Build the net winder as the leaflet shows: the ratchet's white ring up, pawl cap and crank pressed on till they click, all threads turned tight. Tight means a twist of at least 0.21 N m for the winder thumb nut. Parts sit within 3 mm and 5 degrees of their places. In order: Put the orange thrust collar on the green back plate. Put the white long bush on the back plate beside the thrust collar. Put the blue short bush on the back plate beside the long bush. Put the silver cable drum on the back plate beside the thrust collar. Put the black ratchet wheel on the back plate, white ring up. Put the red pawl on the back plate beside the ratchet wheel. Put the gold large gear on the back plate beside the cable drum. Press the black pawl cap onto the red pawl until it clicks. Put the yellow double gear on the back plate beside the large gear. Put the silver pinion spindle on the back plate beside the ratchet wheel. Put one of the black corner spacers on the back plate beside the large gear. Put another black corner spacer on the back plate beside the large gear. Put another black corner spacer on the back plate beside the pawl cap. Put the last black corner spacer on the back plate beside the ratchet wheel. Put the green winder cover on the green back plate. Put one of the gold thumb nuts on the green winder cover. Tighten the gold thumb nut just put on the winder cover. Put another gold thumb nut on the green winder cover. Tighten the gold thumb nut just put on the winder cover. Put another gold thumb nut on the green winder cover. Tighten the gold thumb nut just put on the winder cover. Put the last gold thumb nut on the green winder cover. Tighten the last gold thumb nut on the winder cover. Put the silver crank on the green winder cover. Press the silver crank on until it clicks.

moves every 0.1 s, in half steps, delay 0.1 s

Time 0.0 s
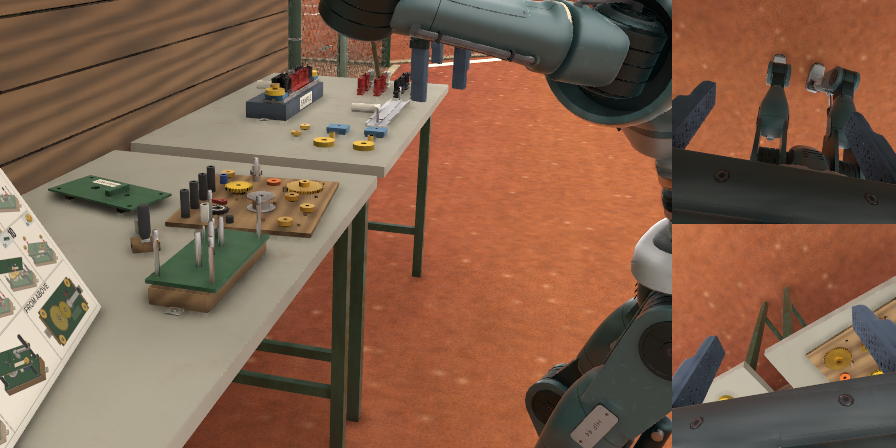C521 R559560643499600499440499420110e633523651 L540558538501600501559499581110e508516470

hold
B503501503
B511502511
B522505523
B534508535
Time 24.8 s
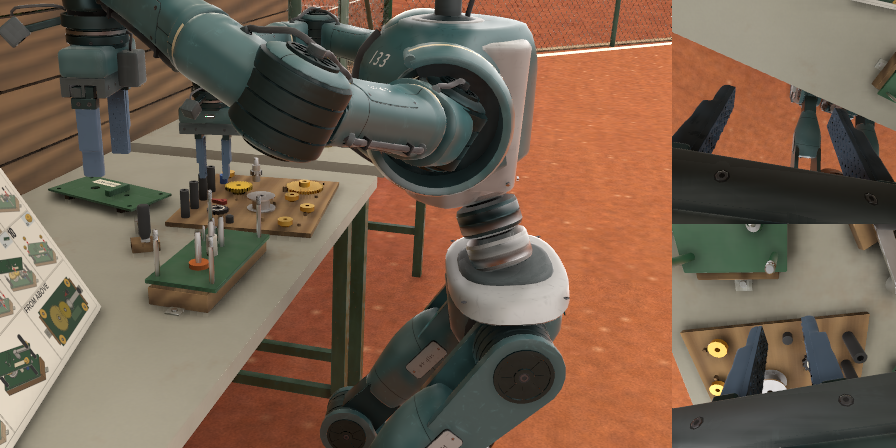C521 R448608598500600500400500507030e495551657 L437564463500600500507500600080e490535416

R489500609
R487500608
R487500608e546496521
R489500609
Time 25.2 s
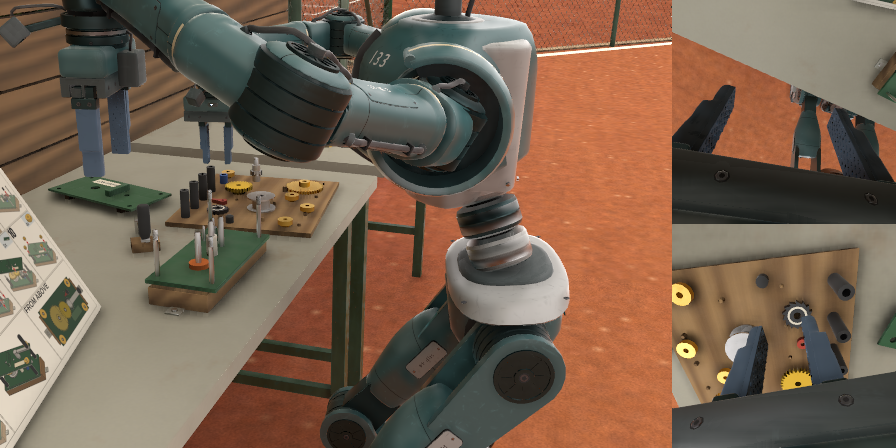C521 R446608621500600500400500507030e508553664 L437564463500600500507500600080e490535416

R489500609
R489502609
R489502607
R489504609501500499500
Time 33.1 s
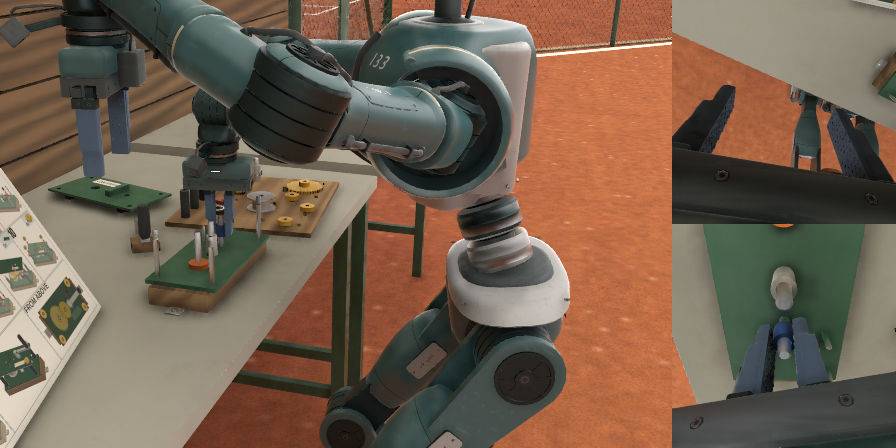C521 R454625565500600500400500506017e475559636 L437564463500600500507500600080e490535416

R500514500
hold
hold
R500502500500500500510
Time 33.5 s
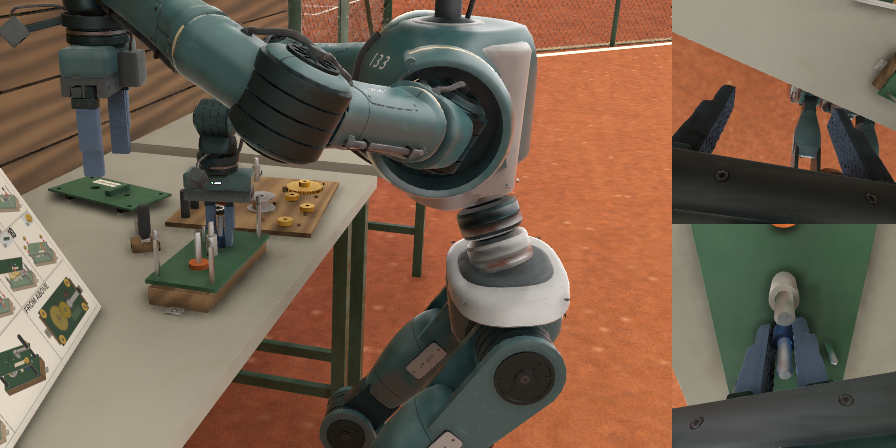C521 R454629565500600500400500506017e475561636 L437564463500600500507500600080e490535416

R500502500500500500507
hold
hold
R500488500
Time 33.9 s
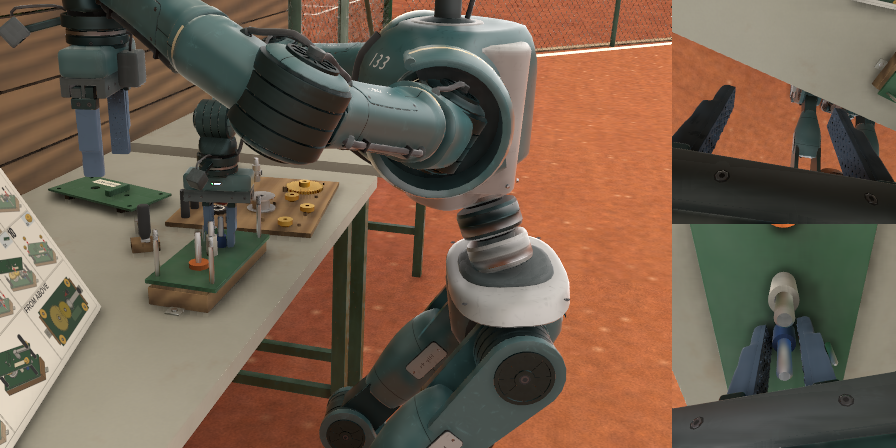C521 R454629565500600500400500506024e475561636 L437564463500600500507500600080e490535416

R500468500
R500444506
R502424513
R506428538
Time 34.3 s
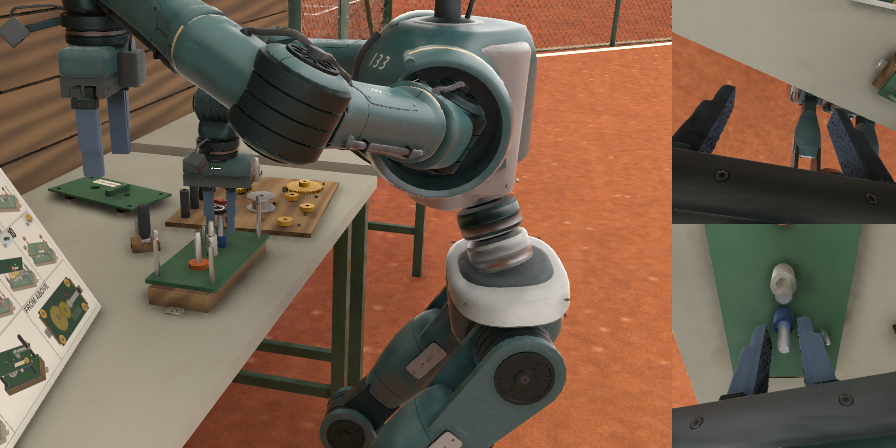C521 R454620566500600500400500506024e475558637 L437564463500600500507500600080e490535416

R510454577
R516482604e573484581
R516496613
R516498610501500499540
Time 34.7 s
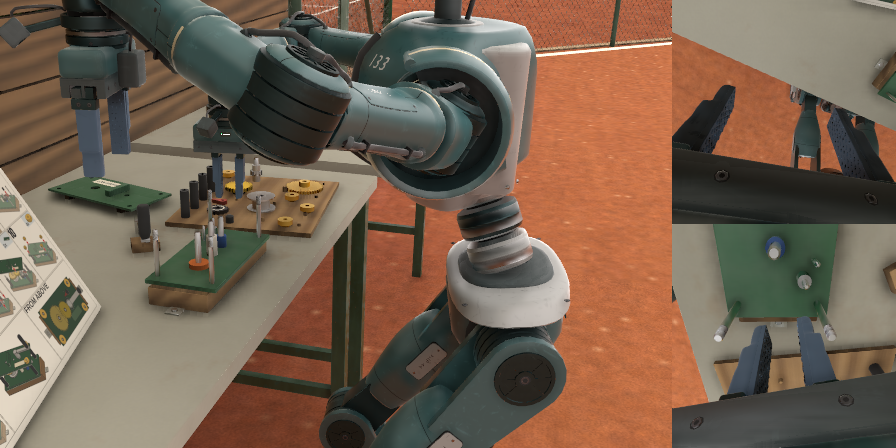C521 R457612583500600500400500506024e486553649 L437564463500600500507500600080e490536416

R516500613501500499540
R516500613501500499540
R516500613501500499535
R514504611
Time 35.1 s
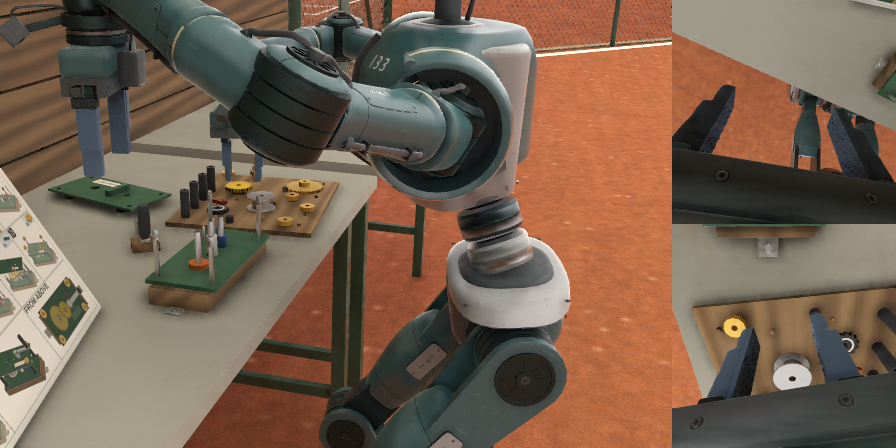C521 R460612606500600500400500506049e506554663 L437564463500600500507500600080e490536416

R514512611
R514530600
R512552582
R508560553
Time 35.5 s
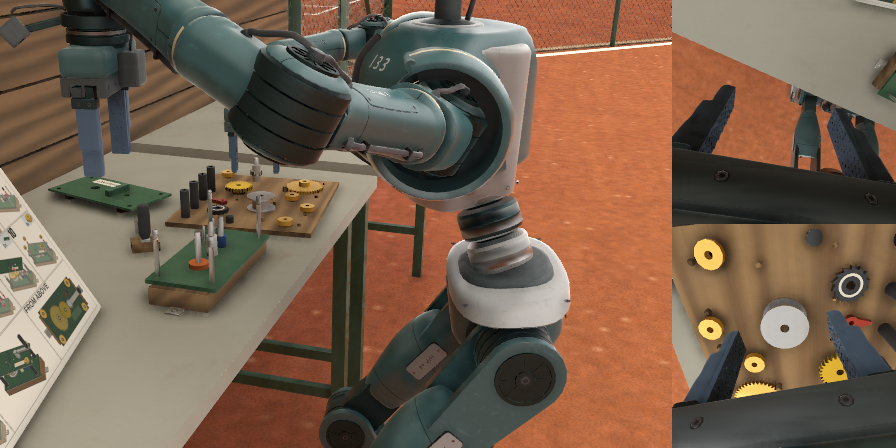C521 R464616629500600500400500506071e525556669 L437564463500600500507500600080e490536416

R502552527
R502536510e499498501
hold
hold
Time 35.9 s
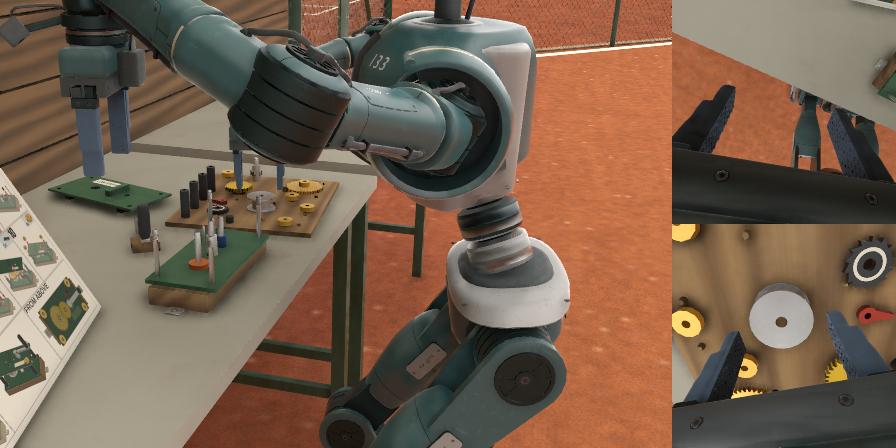C521 R465626634500600500400500506071e529557670 L437564463500600500507500600080e490535416

hold
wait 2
R501512499
R503526497499500501500
R503538497
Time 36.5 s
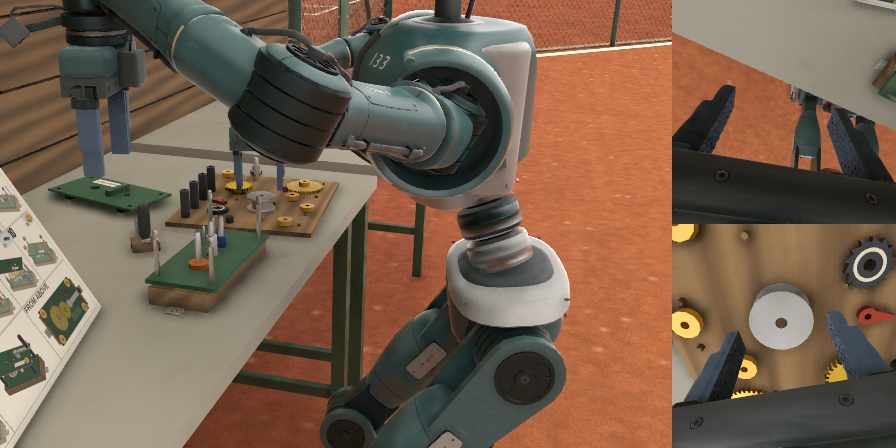C521 R465627634500600500400500506071e529556670 L437564463500600500507500600080e490535416

R501542499
R500536500
R500526500
R500514500
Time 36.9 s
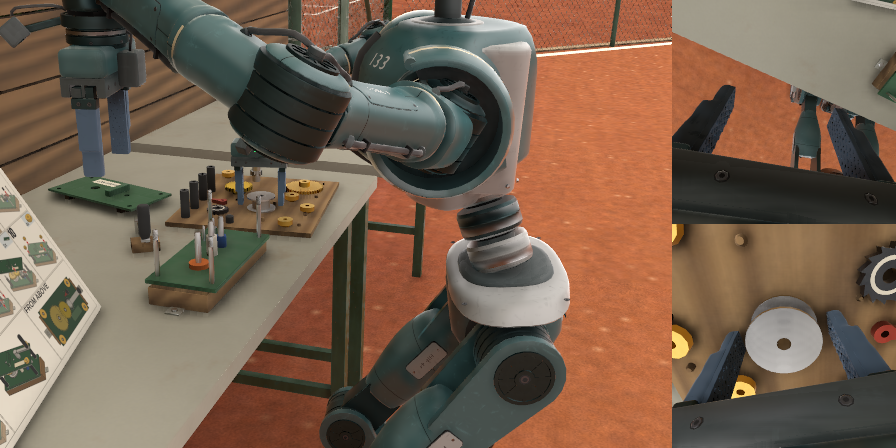C521 R465635634500600500400500506071e528558670 L437564463500600500507500600080e490535416

hold
hold
R500500500500500500477
hold
hold
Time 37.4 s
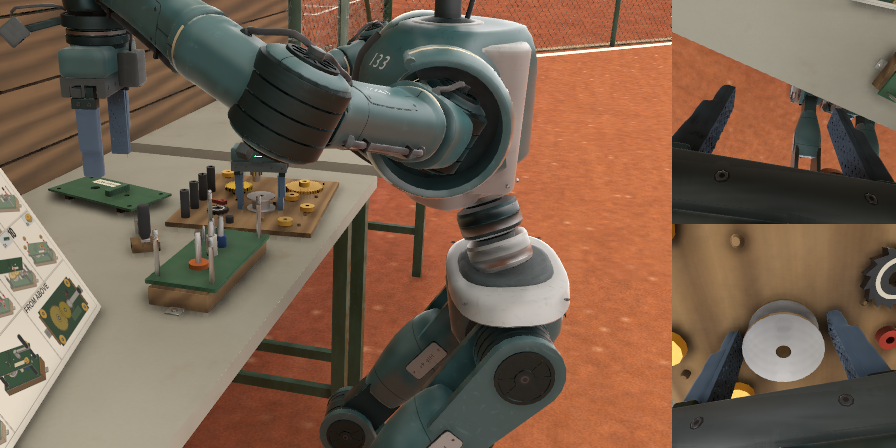C521 R465636634500600500400500506070e527558670 L437564463500600500507500600080e490535416

hold
hold
hold
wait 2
R500484500
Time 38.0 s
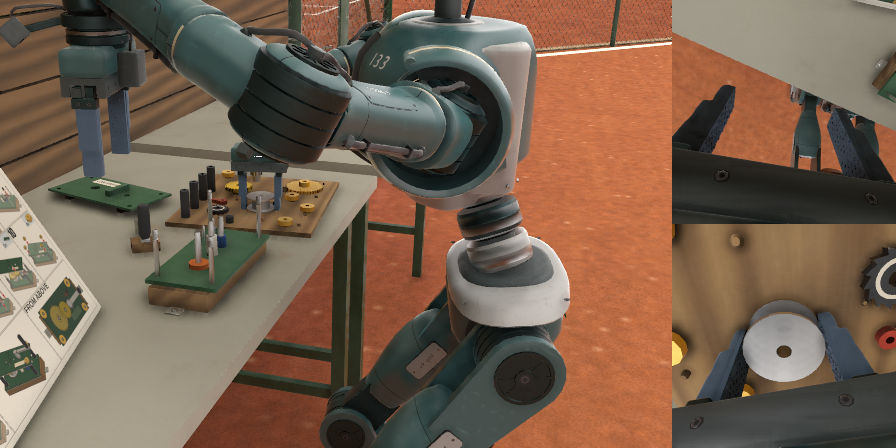C521 R465636634500600500400500506057e527558670 L437564463500600500507500600080e490535416

R500464500
R500438497
R498420493500502497500
R495408482
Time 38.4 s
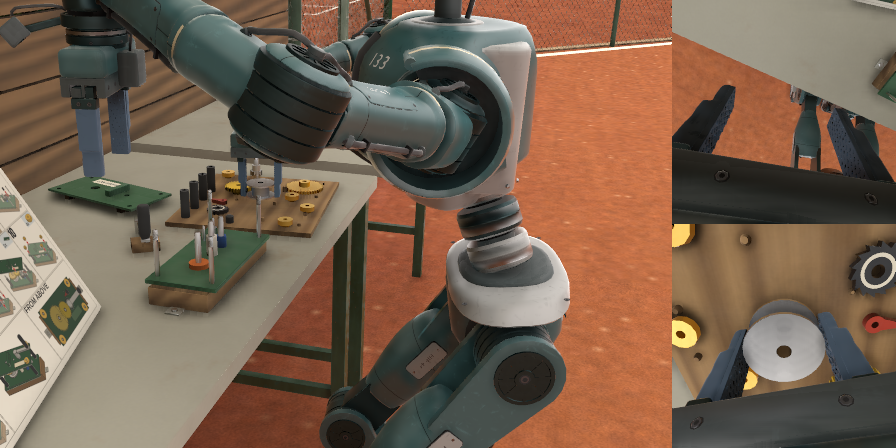C521 R465627633499600500400499506057e529557670 L437564463500600500507500600080e490535416

R492406468500500500500
R489418447
R487434426e443482485
R484460411e424482479
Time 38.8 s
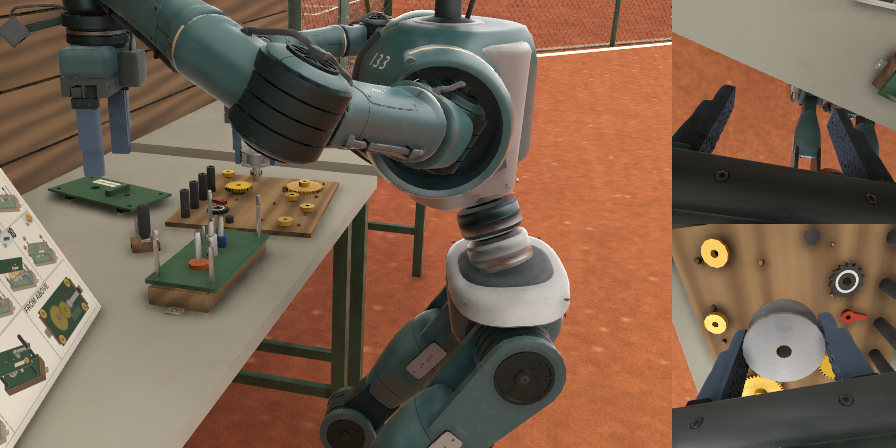C521 R463609624500600500400500506057e525555670 L437564463500600500507500600080e490535416

R481482403e415482471
R482496399e409488463
R482498396
R480500395
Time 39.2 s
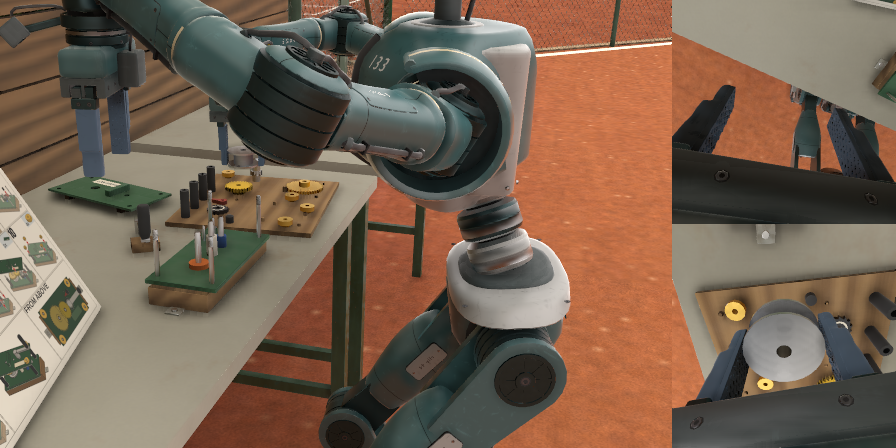C521 R459605604500600500400500506057e508551664 L437564463500600500507500600080e490536416

R480502397
R480500395
R480498397e422492428
R482498396e428488422
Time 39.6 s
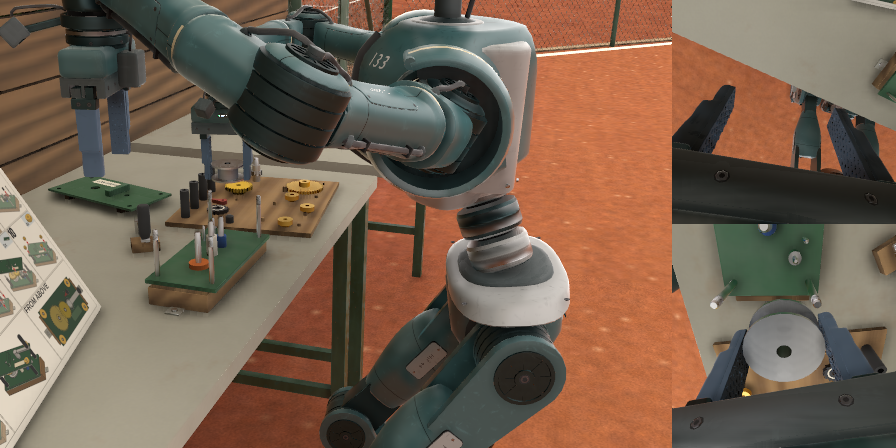C521 R455605582501600500400501506057e489550652 L437564463500600500507500600080e490535416

R482500399
R482500399
R480502397
R482506404
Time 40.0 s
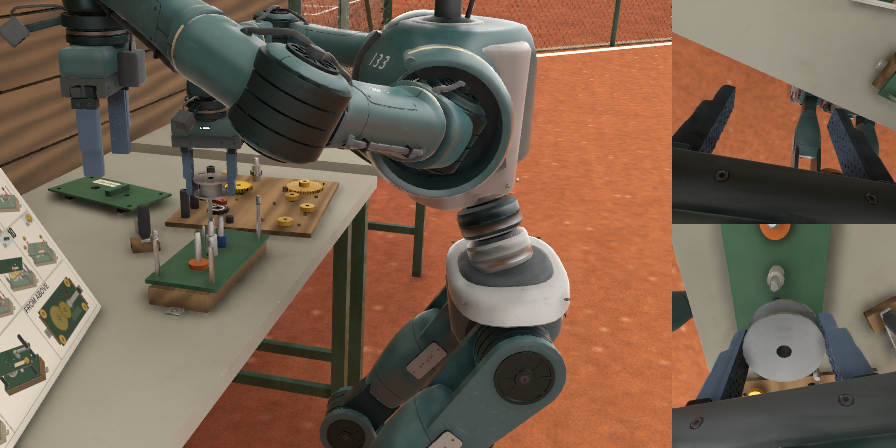C521 R450605560501600500400501506057e474549634 L437564463500600500507500600080e490535416

R485510416
R489514441
R493518463499502501500
R498512485
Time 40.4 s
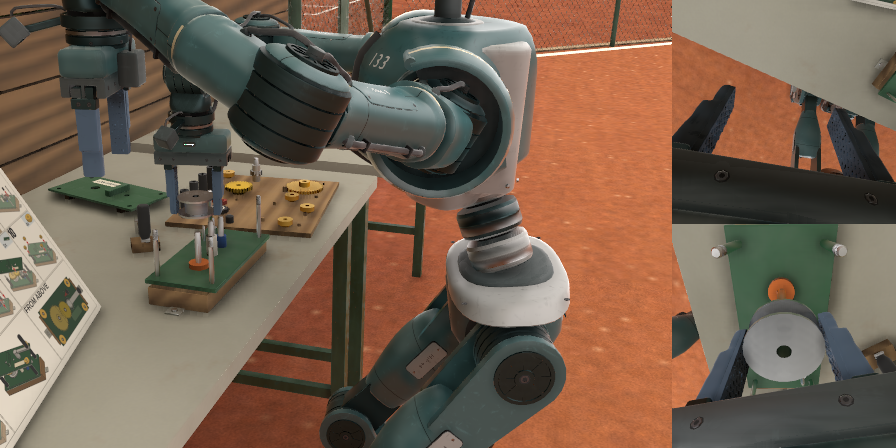C521 R447608544501600500400501507057e466550618 L437564463500600500507500600080e490535416

hold
R500498500
hold
R500502500
R501512501
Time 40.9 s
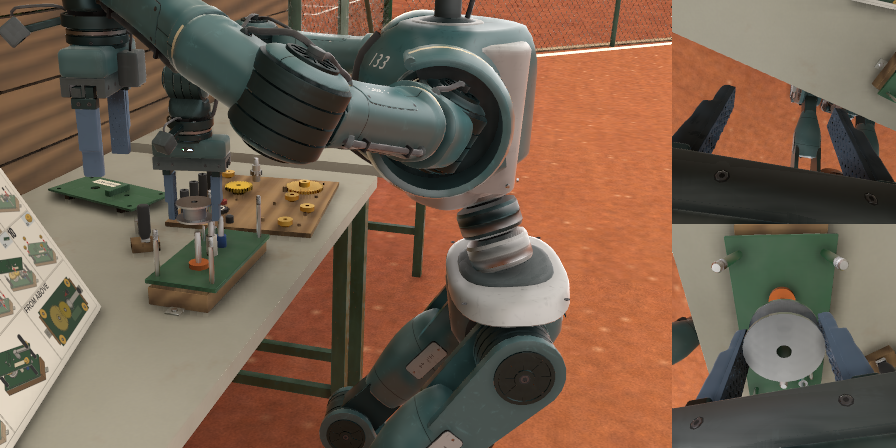C521 R447609543500600499400500507057e465551616 L437564463500600500507500600080e490535416

R504524501500498500500
R503526500
R501520499
R500516500
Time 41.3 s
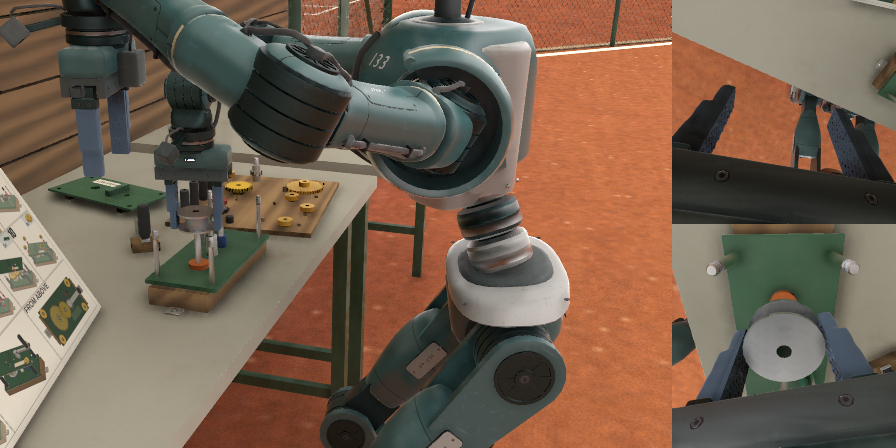C521 R448613543500600499400500506057e465553616 L437564463500600500507500600080e490535416

R500516500
R500522500
R500530500
R500540500
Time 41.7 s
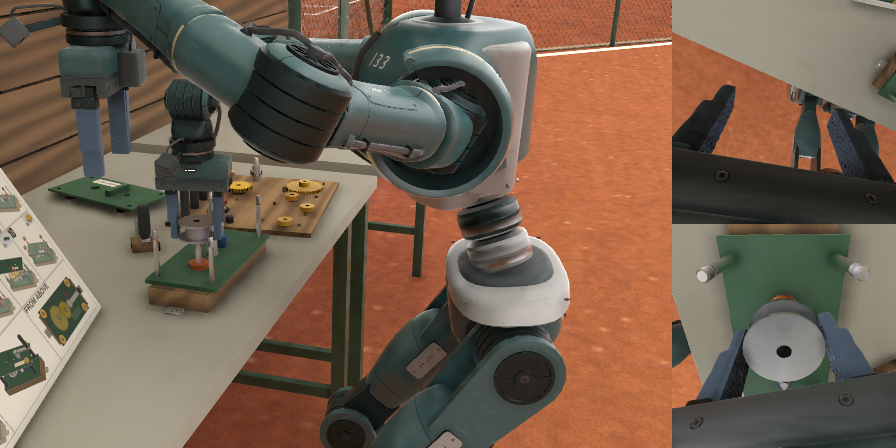C521 R448617543500600500400500506057e465555616 L437564463500600500507500600080e490535416

R500546500
R500540500
R500528500
R500514500
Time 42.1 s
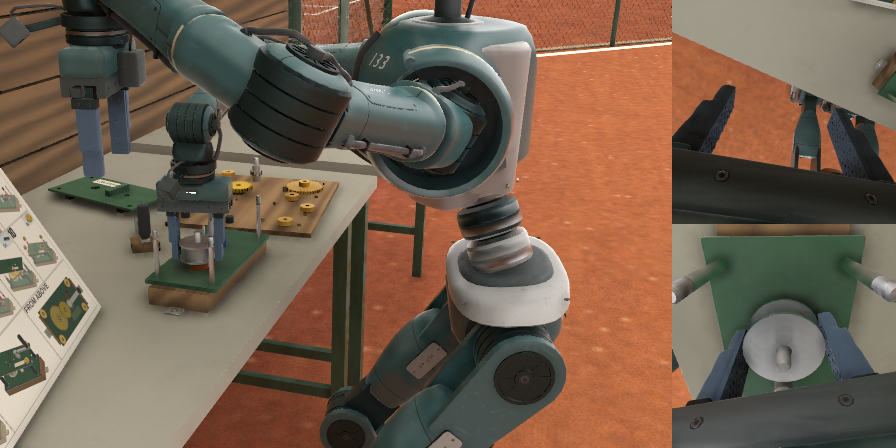C521 R448626543500600500400500506057e465560616 L437564463500600500507500600080e490535416

hold
hold
R500500500500500500510
R500500500500500500507
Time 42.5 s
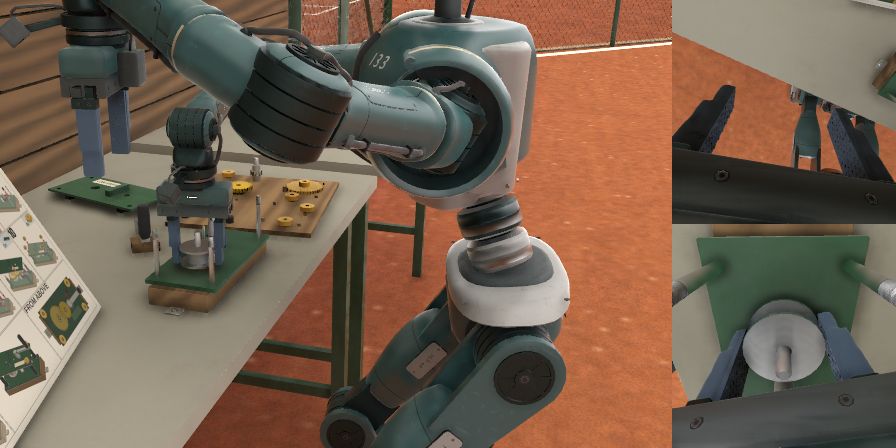C521 R448627543500600500400500506057e465561615 L437564463500600500507500600080e490535416

hold
hold
R500496500
R500482500
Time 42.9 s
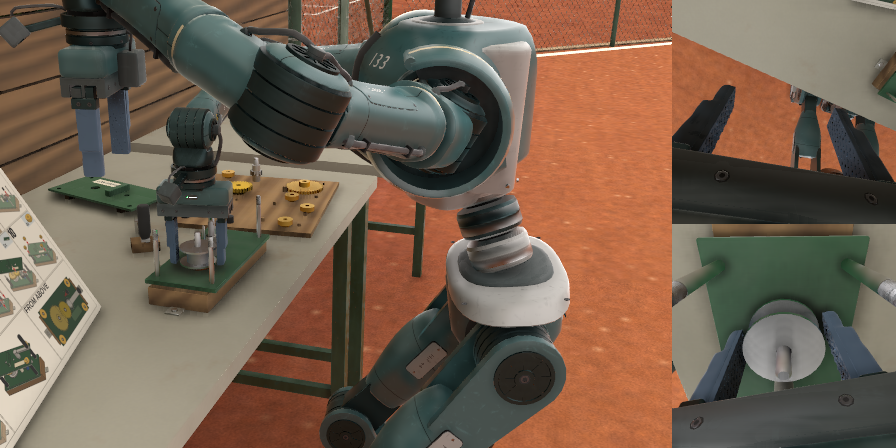C521 R448627543500600500400500506064e465561615 L437564463500600500507500600080e490535416

R500462500
R500438500e499460504
R500424508501504501491
R497436541501514501500
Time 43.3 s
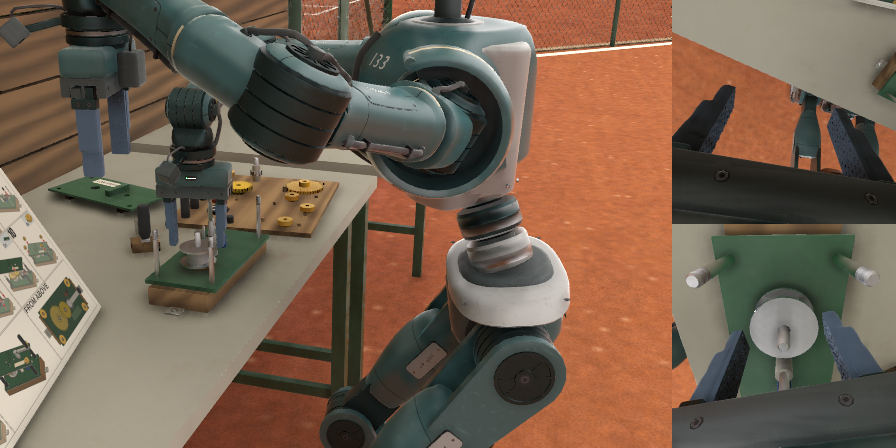C521 R448618543500600499400500507064e465556616 L437564463500600500507500600080e490535416

R495462579500522500500
R493484599499526499500
R493492605501528499500
R494498604501528499500
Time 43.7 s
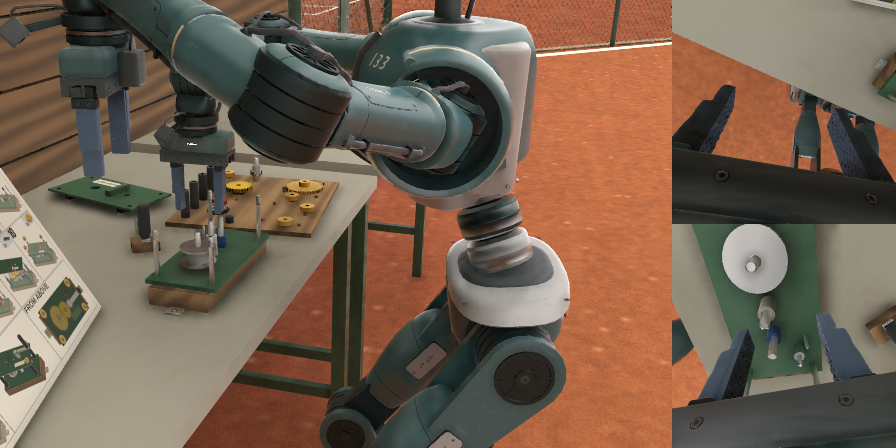C521 R447610560500600499403500523055e470551629 L437564463500600500507500600080e490535416

R494500604500528500500
R493502605500528500500
R494500604501526499500
R494500604501526499500
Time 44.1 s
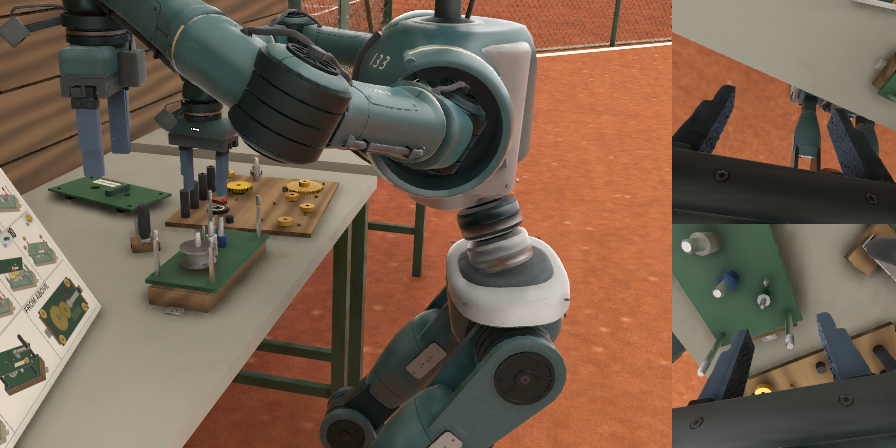C521 R446610582500600499409500542055e482552645 L437564463500600500507500600080e490535416

R493500602503528500500e559494551
R493500602501528501500
R493500605500528500500
R493504602500528500500
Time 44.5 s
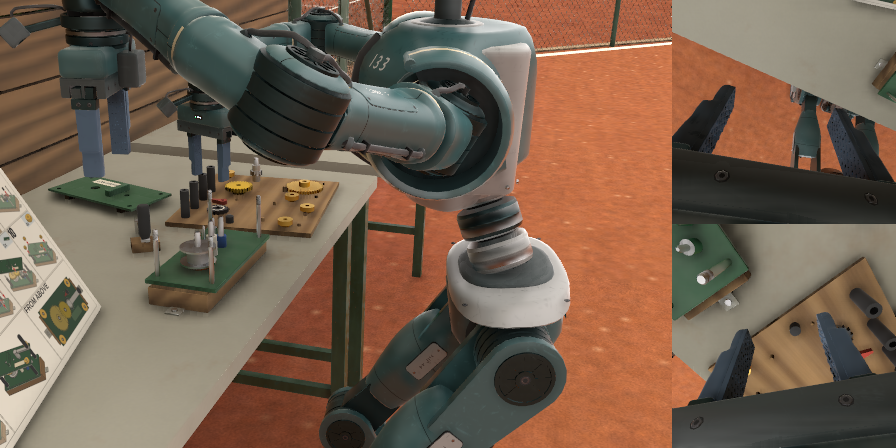C521 R445610604500600500420500560055e495551657 L437564463500600500507500600080e490536416

R494512601501528499500
R495526588503524500500
R496540572503522500500
R496542543500518500500
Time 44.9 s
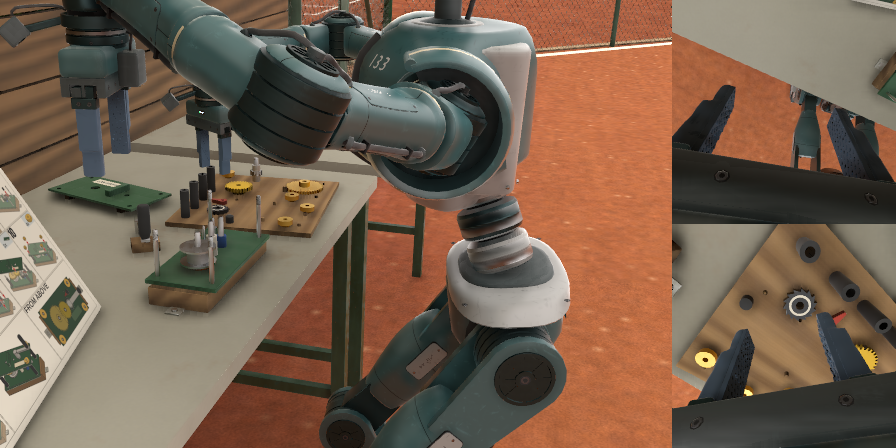C521 R444614624500600500433500574055e506553663 L437564463500600500507500600080e490535416

R498534520500512500500
R500520506
R499508501
hold
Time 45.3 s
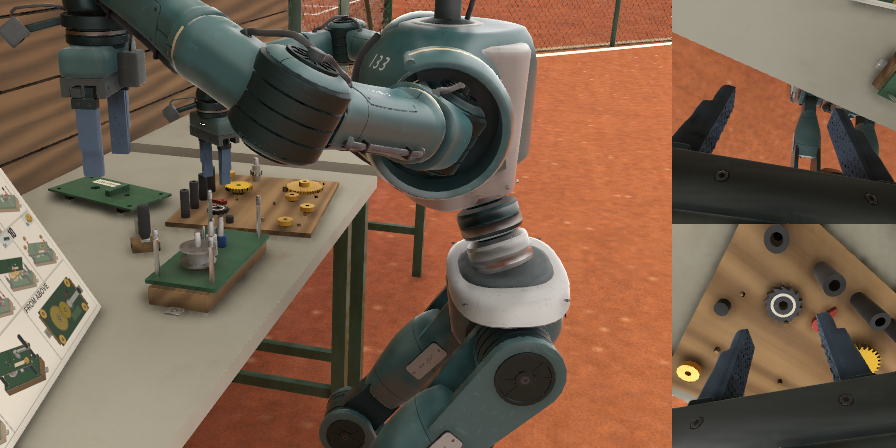C521 R444620628500600500438500579055e509556664 L437564463500600500507500600080e490536416

hold
R501512499e500494500 Le503492497
R501526499
R501542499
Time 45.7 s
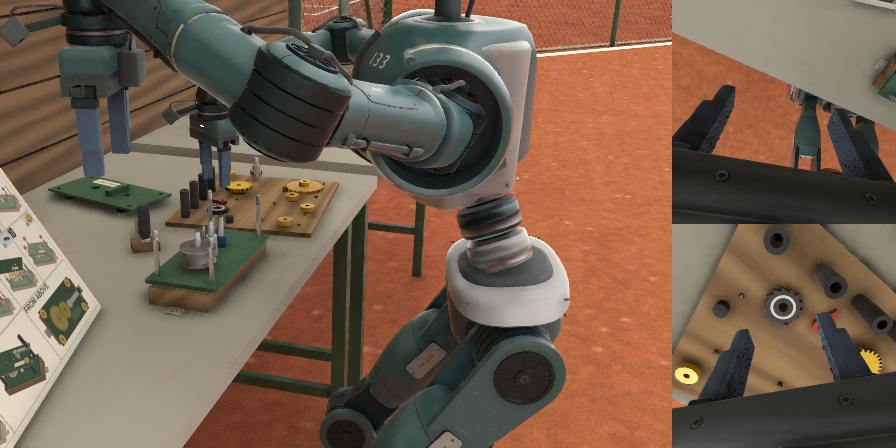C521 R444622628500600500438500578055e508555664 L437564463500600500507500600080e490535416

R501550499499502501500
R500550500
R500548500
R500536500
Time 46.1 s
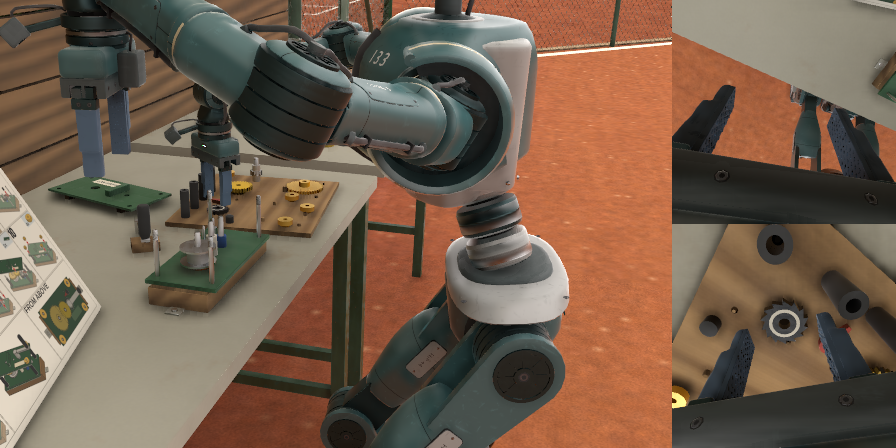C521 R444632628500600500439500579055e507558664 L437564463500600500507500600080e491534415

R500524500
R500512500
hold
R500500500
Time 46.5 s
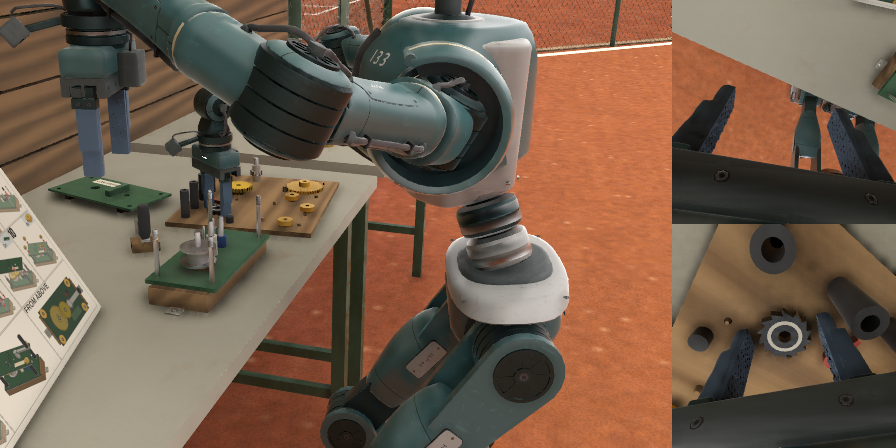C521 R444636628500600500439500579055e507560663 L437564463500600500507500600080e491534415

R500500500500498500477
hold
R500500500500500500500
hold
hold
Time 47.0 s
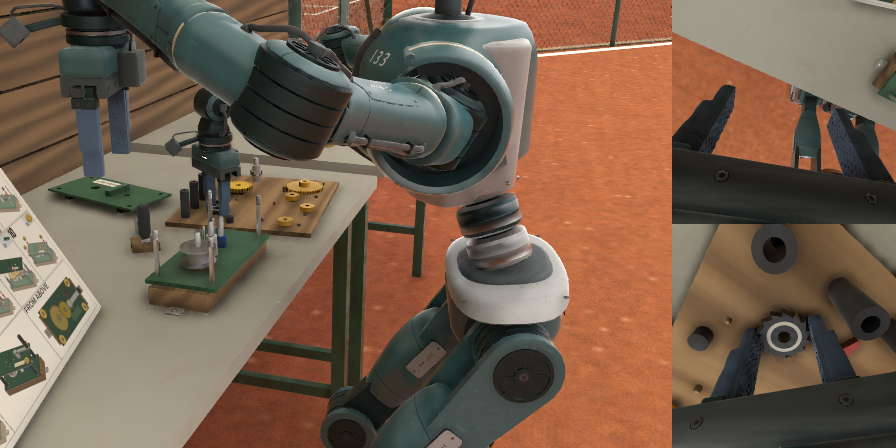C521 R444636628500600500438500579041e507560663 L437564463500600500507500600080e491534415

hold
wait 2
R500484500
R500462500
R500434497500492500500
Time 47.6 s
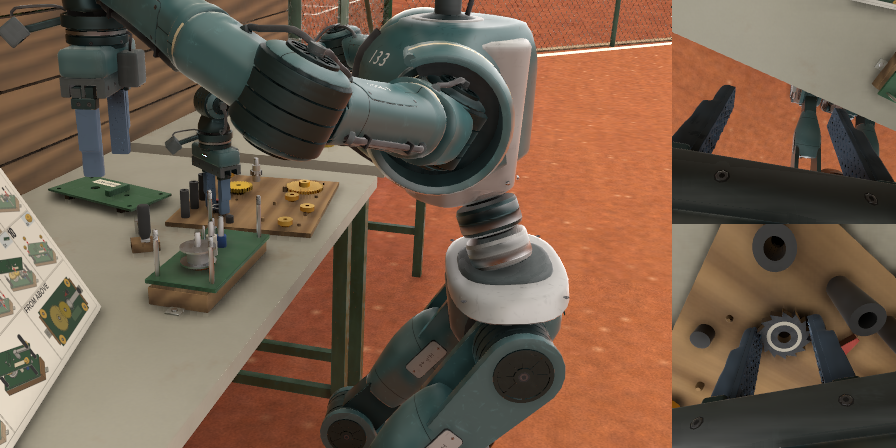C521 R444634628500600500438500579041e507560663 L437564463500600500507500600080e491534415

R501416493500484500500
R503404479500476500500
R507406460501470499500e490468496 Le500500500
R512426434501468499500e475472488
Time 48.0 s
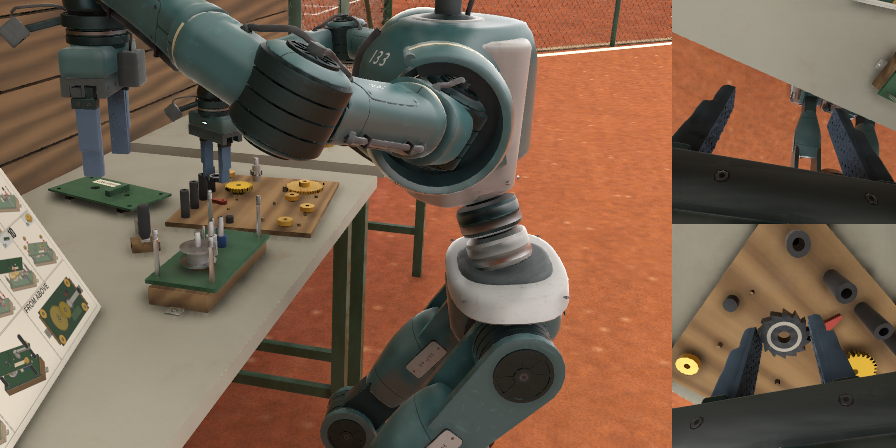C521 R444616625499600500428500570041e509555664 L437564463500600500507500600080e491534415

R515450413499466499500e465478482
R519474400499466499500e452488472
R520490396500466500500
R520496393500468500500
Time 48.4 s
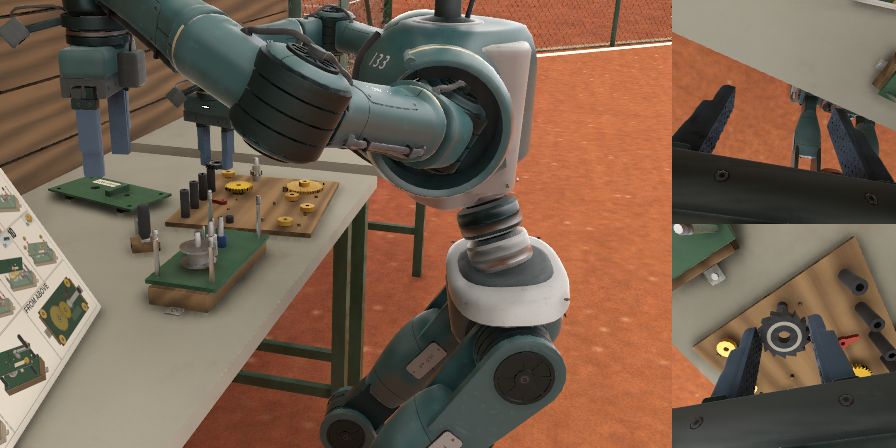C521 R447607606500600500413500550041e501550661 L437564463500600500507500600080e490535416

R520500393500468500500
R518502392499466499500
R520502393499466499500
R519506400500468500500
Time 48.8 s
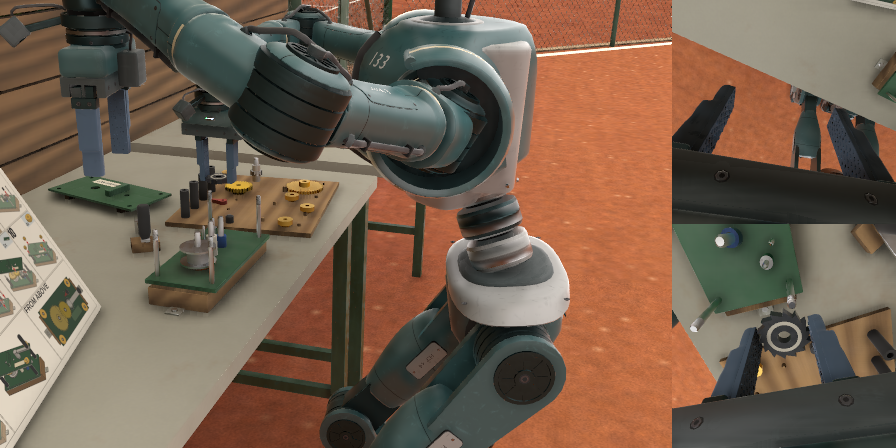C521 R451607583500600500404500527041e488550651 L437564463500600500507500600080e490535416

R518510410500472500500
R512516434499478501500
R507518460497486500500
R504512484499494499500
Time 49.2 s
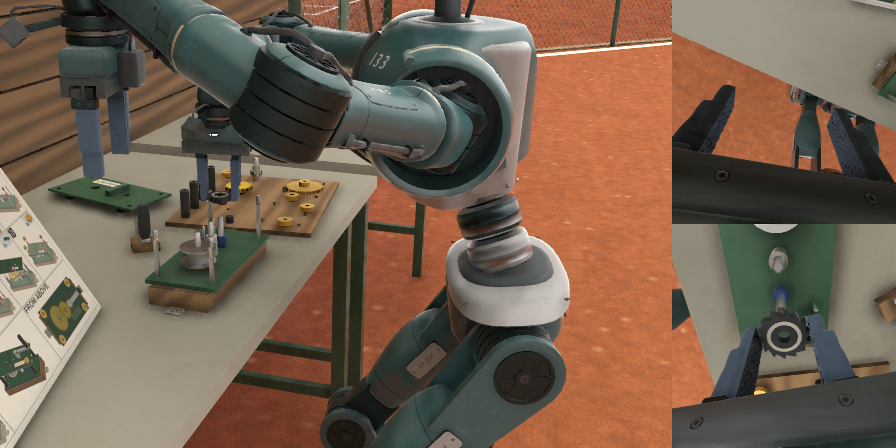C521 R454609566500600500400500508041e476551639 L437564462500600500507500600080e490535416

R501504496500498500500
hold
R500500500
R499502501
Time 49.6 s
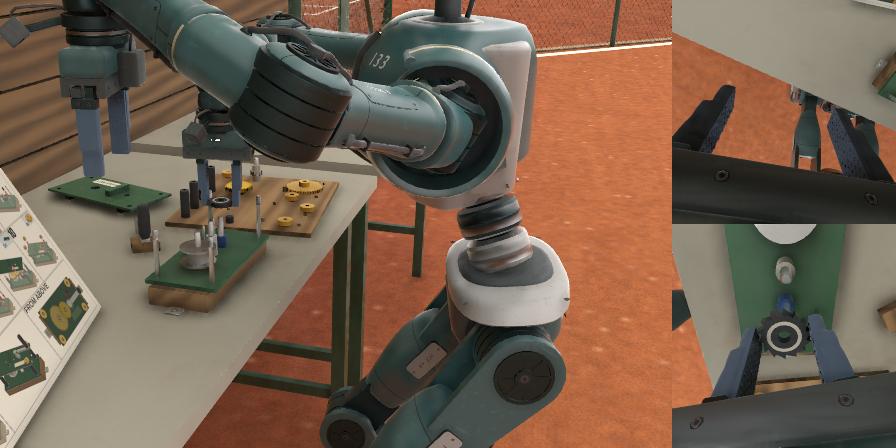C521 R455610565500600500400500507041e475552637 L437564463500600500507500600080e490535416

R497512500
R497520500e499502499
R500522500
R500518500
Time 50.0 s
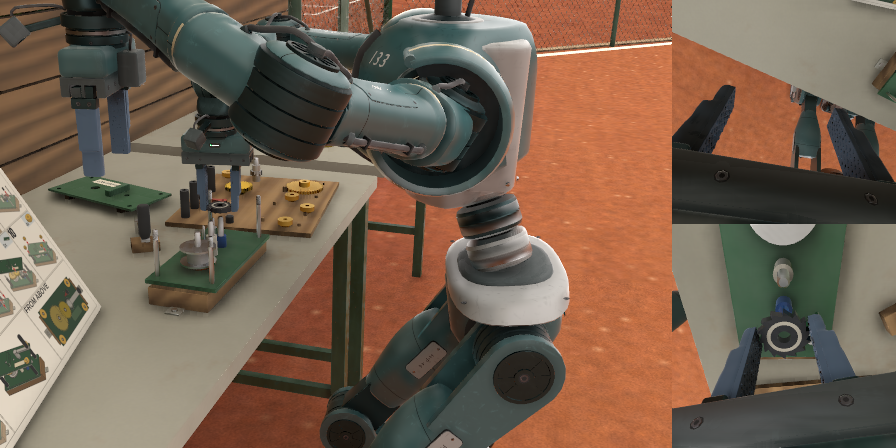C521 R454613565500600500400500507041e475552637 L437564463500600500507500600080e490535416

R500516500
R500512500
R500514500
R500518500
